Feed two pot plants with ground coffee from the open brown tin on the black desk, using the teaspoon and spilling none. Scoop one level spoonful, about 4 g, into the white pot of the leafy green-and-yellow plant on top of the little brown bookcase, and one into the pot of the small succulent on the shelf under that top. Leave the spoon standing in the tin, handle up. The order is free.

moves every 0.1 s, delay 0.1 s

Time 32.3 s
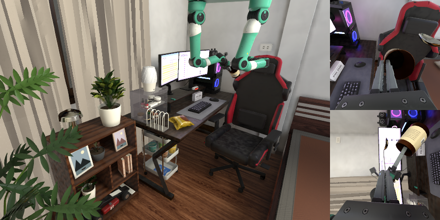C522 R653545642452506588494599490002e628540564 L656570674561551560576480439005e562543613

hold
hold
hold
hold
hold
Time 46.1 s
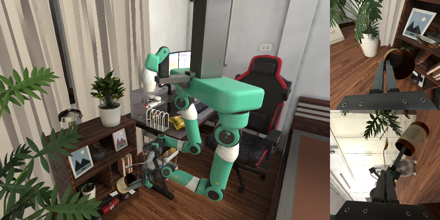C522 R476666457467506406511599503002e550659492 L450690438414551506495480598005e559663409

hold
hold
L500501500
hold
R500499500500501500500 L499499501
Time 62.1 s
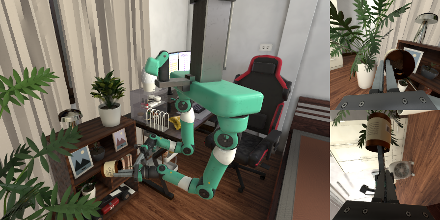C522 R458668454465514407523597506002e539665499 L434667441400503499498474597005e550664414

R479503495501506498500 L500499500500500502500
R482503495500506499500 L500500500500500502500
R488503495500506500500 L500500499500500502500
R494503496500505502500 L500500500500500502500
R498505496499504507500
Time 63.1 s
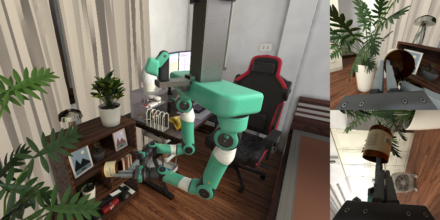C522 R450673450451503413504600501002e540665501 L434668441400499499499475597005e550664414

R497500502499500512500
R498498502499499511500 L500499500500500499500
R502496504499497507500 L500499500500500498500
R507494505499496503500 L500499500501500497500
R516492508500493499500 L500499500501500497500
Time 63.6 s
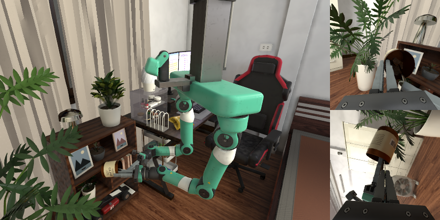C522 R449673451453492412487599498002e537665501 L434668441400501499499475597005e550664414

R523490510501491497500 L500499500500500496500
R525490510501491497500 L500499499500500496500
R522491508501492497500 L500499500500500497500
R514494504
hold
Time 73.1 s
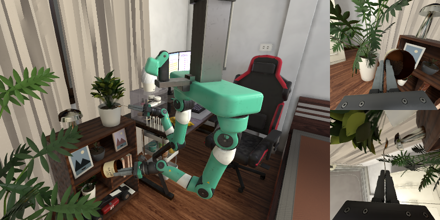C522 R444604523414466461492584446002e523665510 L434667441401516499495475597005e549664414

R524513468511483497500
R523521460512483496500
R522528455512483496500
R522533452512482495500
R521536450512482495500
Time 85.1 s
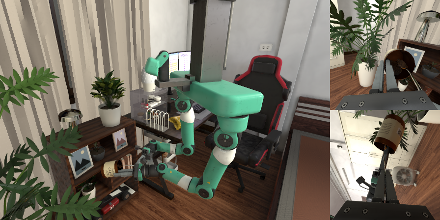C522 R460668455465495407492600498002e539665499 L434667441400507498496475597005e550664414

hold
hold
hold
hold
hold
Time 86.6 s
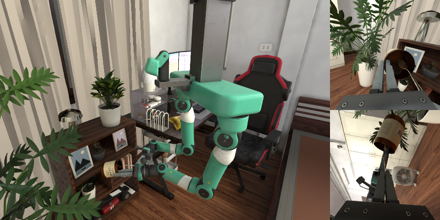C522 R460668455465495407492600498002e539665499 L434667441400507498496475597005e550664414

hold
R507498501500499500500 L500500500500501499500
R514495503500497499500
R520493505500496499500 L500500500500500498500
R523491505500495499500 L500500500500500498500
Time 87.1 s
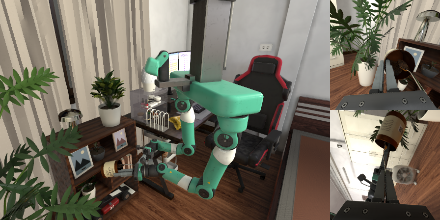C522 R463667456467496406493600498002e540665498 L434667441400508499497475597005e550664414

R522491505 L500499500500500498500
R520492505500497500500 L500499500500500498500
R516491509499500500500 L500499499500500497500
R512490514499503501500 L500499500500500496500
R508490517499505501500 L500499500500500496500
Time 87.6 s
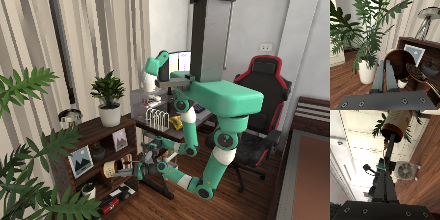C522 R473663459469496405493600498002e545663494 L434667441401512499496475597005e550664414

R506491517500505501500 L500499500500500497500
R500495514500506501500
R492501512500508501500
R482510514500511501500
R475517518500513500500
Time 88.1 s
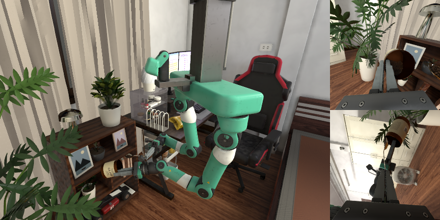C522 R473661466459495409491600498002e546662489 L434667441401516499495476597005e549664414

R469523522500515500500
R466527525500517499500
R465529526500518499500
R465529526500518499500
R467528525501517499500
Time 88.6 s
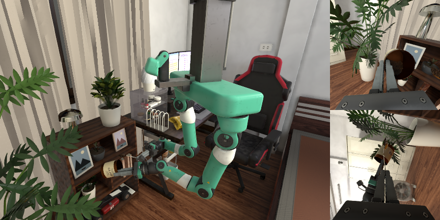C522 R458673478437494422492600500002e543663490 L434667441401516499495476597005e549664414

R468527524501517499500
R469527524500518500500
R470528523500519500500
R471528524500519500500
R472527523501518499500
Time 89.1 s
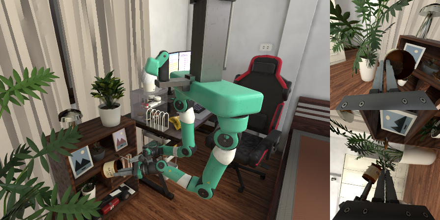C522 R443686489418494443492600502002e539664494 L434667441401516499495476597005e549664414

R472524523501515499500
R472519522500513498500
R472511522500509498500
R473505521499505498500
R472501521
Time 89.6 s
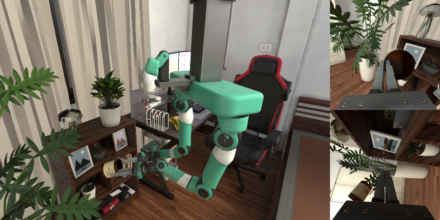C522 R430695500408496461494600503002e533665499 L434667441401516499495476597005e549664414

R471500521499501498500
R469499521
R470500521499500498500
R470500520499500498500
R472499519499500497500
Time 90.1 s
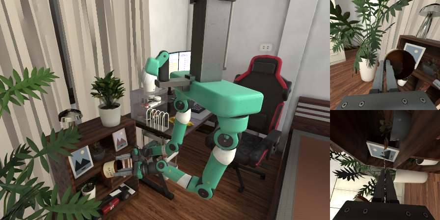C522 R416695510407497462496600501002e519665508 L434667441401516499495476597005e549664414

R474499518
R477500516500500498500
R481500513
R485500510499500499500
R491500506
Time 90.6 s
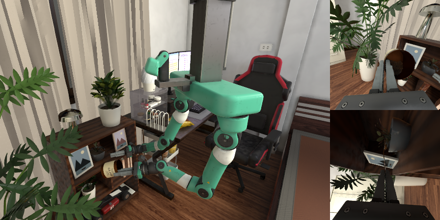C522 R405695518407500462499600500002e506660516 L434667441401516499495476597005e549664414

R497500502500500499500
hold
hold
R500500500
hold
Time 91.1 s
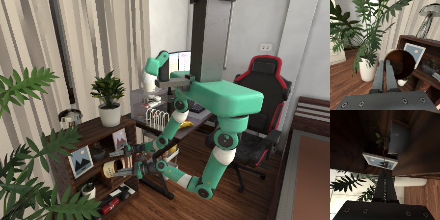C522 R404695519407500462500600500002e503659518 L434667441401516499495476597005e549664414

hold
hold
hold
R499496501495500498500
R498491502489500496500
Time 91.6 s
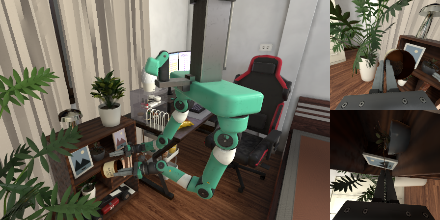C522 R404695519407500462501600500002e503659518 L434667441401516499495476597005e549664414

R498487503484500493500
R497486503482500492500
R497486504482500492500
R497486504483500492500
R497487504484500493500
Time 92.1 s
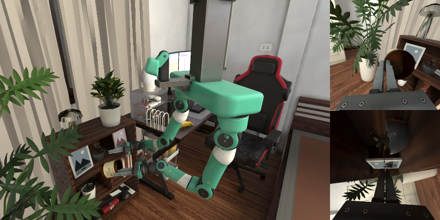C522 R402689521408501462512596474002e505660517 L434667441401516499495476597005e549664414

R497488504484500493500
R498488505485500493500
R498488506485500493500
R498489507485500494500
R497489507485500494500
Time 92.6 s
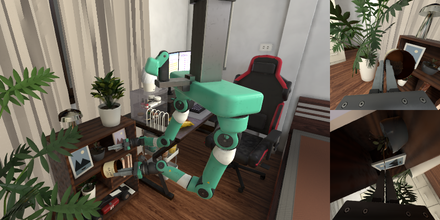C522 R401683523408502461522584450002e506660517 L434667441401516499495476597005e549664414

R496488508485500494500
R495488509484500493500
R495488510483500493500
R495489510484500493500
R496490509486499494500
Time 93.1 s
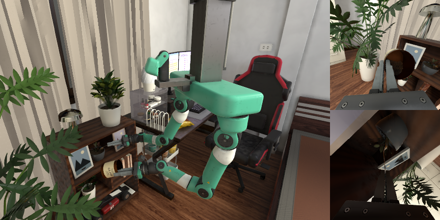C522 R400678527408501461530565430002e505659519 L434667441401516499495476597005e549664414

R497492507489499495500
R498495504
hold
hold
hold
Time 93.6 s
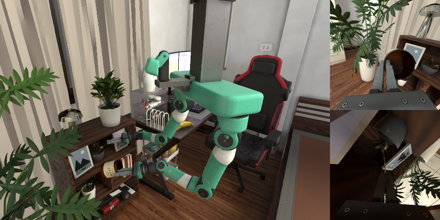C522 R399675530408502460535554423002e503658521 L434667441401516499495476597005e549664414

hold
R500500499
R505502494505501503500
R511504488512501505500
R517507481517502508500
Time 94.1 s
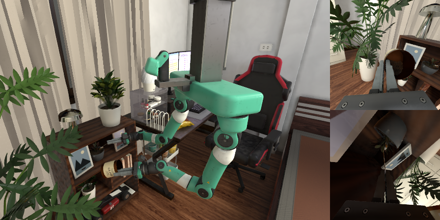C522 R399675529408502461533558425002e504659520 L434667441401516499495476597005e549664414

R520507478518501508500
R525506475516499508500 L500499500
R530503474513497506500
R539500473508495504500
R546497472504494503500
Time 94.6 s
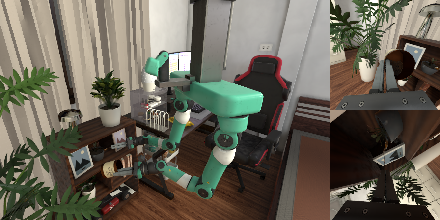C522 R411678517408502461526578443002e516664511 L434667441401516499495476597005e549664414

R551495470502494502500
R552493468502493502500
R551492465504491502500
R550492462505489502500
R550491460507487502500
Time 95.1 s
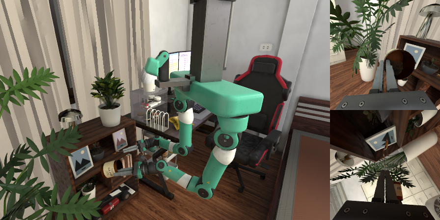C522 R435675502413502451530582451002e534665497 L434667441401516499495476597005e549664414

R551490459509485503500
R552489458510484503500
R551489458510483503500
R550488459511482503500
R548487460511481503500
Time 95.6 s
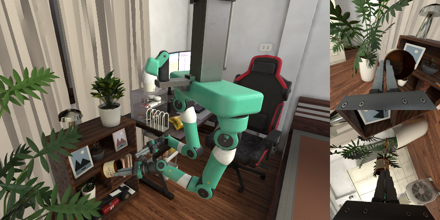C522 R459670482426509433536589473002e547661484 L434667441401516499495476597005e549664414

R544485463511481503500
R539485467510481503500
R529484474508481504500
R519483480506482503500
R504480482504482502500
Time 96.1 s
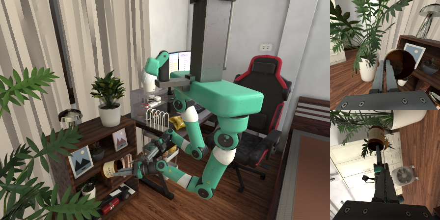C522 R477663466448519416535594499002e553658479 L434667441401516499495476597005e549664414

R493478481502483501500
R487478479500485501500
R486480480499488500500
R490487486499493500500
R495494494499497500500
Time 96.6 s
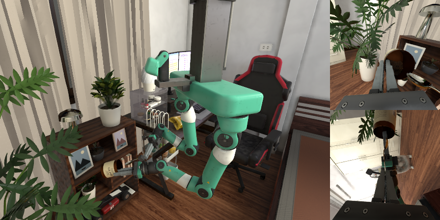C522 R473654457470521407533594510002e544664495 L434667441401516499495476597005e549664414

R499499499
hold
hold
R492503498502501494500 L499500499500499504500
R484507496504502488500 L500501499500499508500
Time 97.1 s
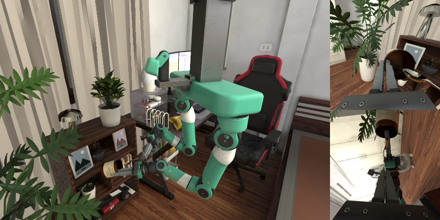C522 R472653456471520406533594510002e542664497 L434667441401515499495476597005e549664414

R477509494504504486500 L500502500500500509500
R475511493504505487500 L500502501500501508500
R476511492503505491500 L500501501500501506500
R476511491502506494500 L500501501500500504500
R473510493501506497500
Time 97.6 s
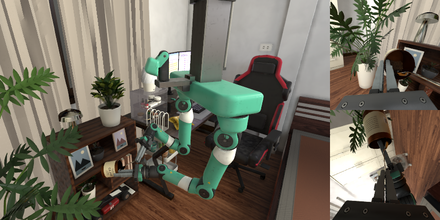C522 R462658453471531409551585513002e533665501 L434668441400503499498475597005e550664414

R470509496500505499500
R469508498500504501500
R472508498500504502500
R483508498499504505500
R495508498499503508500
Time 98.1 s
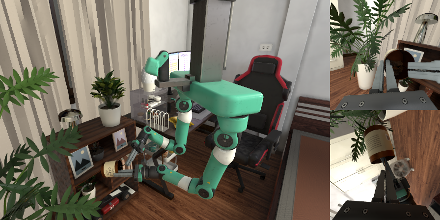C522 R448662451465531412552585509002e526665502 L434668441400502498498475597005e550664414

R503509499498502510500
R504510500498502511500
R504510500498502512500
R504510500498501512500
R503510499498501511500
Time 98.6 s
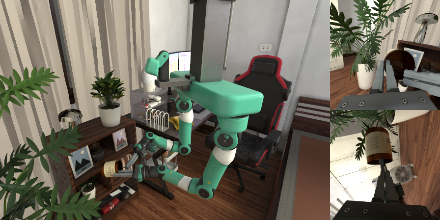C522 R449667451457522412537593505002e533665501 L434668441400502498498475597005e550664414

R502510500499501511500
R502510499499501511500 L500499499501500501500
R502510499499501512500
R501510498498501514500 L500500500500500502500
R499509499498501516500
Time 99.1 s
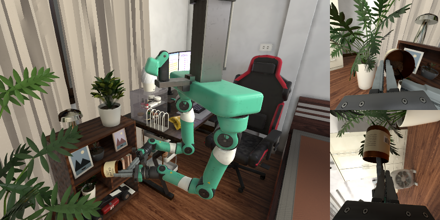C522 R450671450452511413518598502002e539665501 L434668441400502498498474597005e550664414

R498507500498502517500
R497505500498501516500 L499499500500500501500
R497501501498500515500
R497498502499499513500
R500496504499497508500
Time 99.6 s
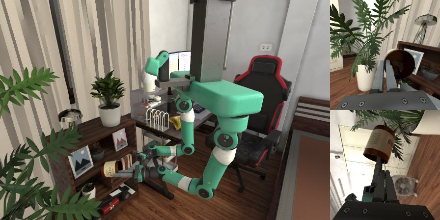C522 R449674450451495413492600499002e539665501 L434668441400500498498475597005e550664414

R506495506500496503500 L500500500500500499500
R516492508500493499500 L500499499500500497500
R524490510500492498500 L501499499500500496500
R526489510500491497500 L501499500500500496500
R522491508501492497500 L500499500500500496500
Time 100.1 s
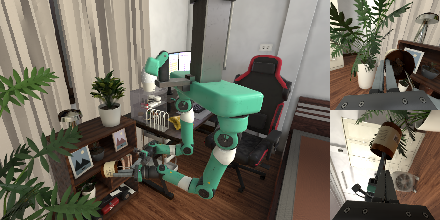C522 R455670454459493409489599498002e538665500 L434667441400504498497475597005e550664414

R513494505 L500499501
R505497502500497499500
L500500500
R500500500
hold
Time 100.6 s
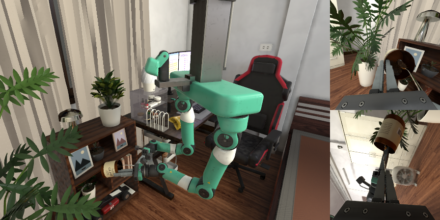C522 R460668455465495406492600498002e539665499 L434667441400507498497475597005e550664414

hold
hold
hold
hold
hold
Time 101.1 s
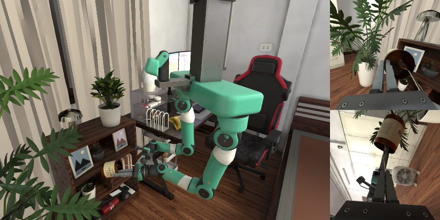C522 R460668455465495407492600498002e539665499 L434667441400507498497475597005e550664414

hold
hold
hold
hold
hold
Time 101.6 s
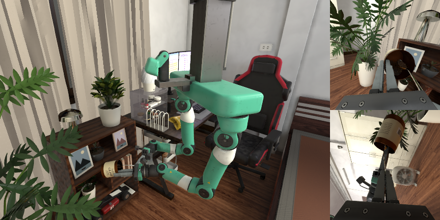C522 R460668455465495407492600498002e539665499 L434667441400507498497475597005e550664414

hold
hold
hold
R507497501500499500500 L500500500500500499500
R514495503500498500500
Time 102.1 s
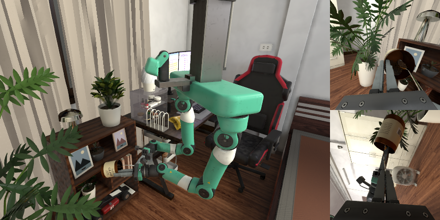C522 R460668455465495406492600498002e539665499 L434667441400507498497475597005e550664414

R520493505500496500500 L500499500501500499500
R523492505500495500500 L500499500501500498500
R522491505500496499500 L500499500500500498500
R520491505 L500499500500500498500
R516491509500500500500 L500499500500500497500
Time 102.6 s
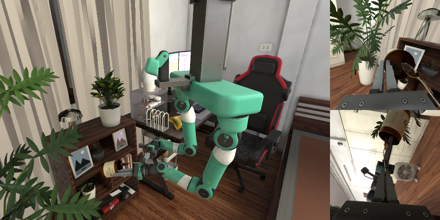C522 R470665457470496405493600498002e543664496 L434667441401510498496475597005e550664414

R512490514499503501500 L500499500500500496500
R509490517499505501500 L500499500500500496500
R506491517499506501500 L500499500500500497500
R499496514500507501500
R491502513500508501500
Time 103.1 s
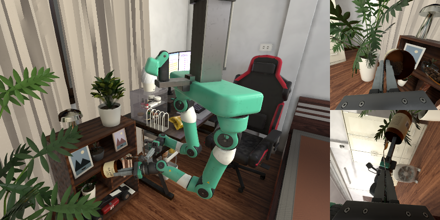C522 R475660464463495407492600498002e547662490 L434667441401516498495475597005e549664414

R481511515500511501500
R474518518500513500500
R468524522500516500500
R465527524501517499500
R463529526501518499500
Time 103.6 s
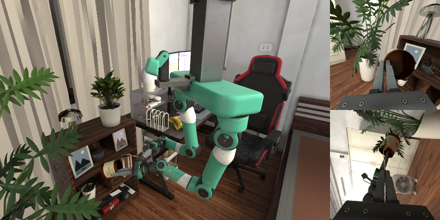C522 R464668473446494416491600499002e545663489 L434667441401516498495475597005e549664415

R464529526500517499500
R466528525500517499500
R468527524500517499500
R469528523500518500500
R470529523501519500500
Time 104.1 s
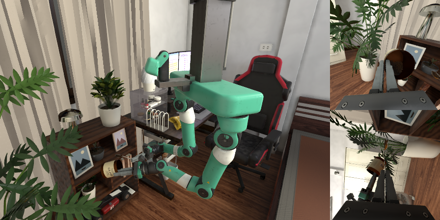C522 R448681485425495434492600501002e541664493 L434667441401516498495475597005e549664415

R470529523501519499500
R471527523501518499500
R471523523500516499500
R472518522500512499500
R472510521500508498500
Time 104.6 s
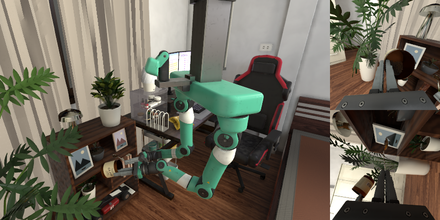C522 R434693496410495458493600503002e536665497 L434667441401516498495475597005e549664415

R472504521500504498500
R471500521499502498500
R470500522499501498500
R469500521499501498500
R469499521499500498500
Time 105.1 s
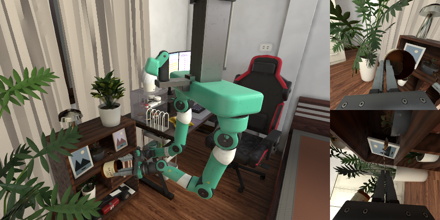C522 R421695506407497463496600502002e525665504 L434667441401516498495475597005e549664415

R470499521499500498500
R472499520499500498500
R474500518499500498500
R477500516499500498500
R481500513
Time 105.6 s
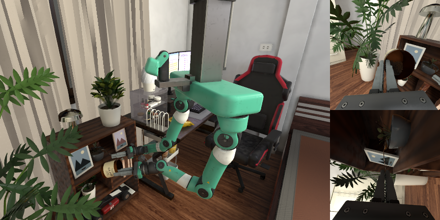C522 R407695516407499462498600500002e509662514 L434667441401516498495475597005e549664415

R485500510500500499500
R491500506
hold
R500500500500500499500
hold
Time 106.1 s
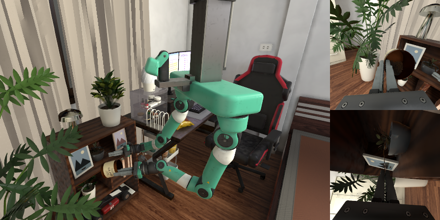C522 R402695520407500462500600500002e500658519 L434667441401516498495475597005e549664415

L500500500
hold
hold
R500499501499500500500
R499496501495500498500
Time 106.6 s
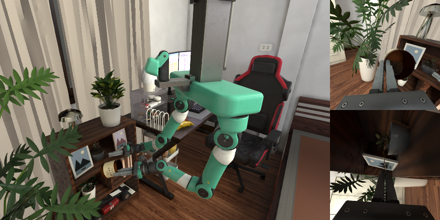C522 R402695519407500462500600500002e501658519 L434667441401516498495475597005e549664415

R498492502490500496500
R497488503485500494500
R497486503483500492500
R497485504482500492500
R498486504482500492500
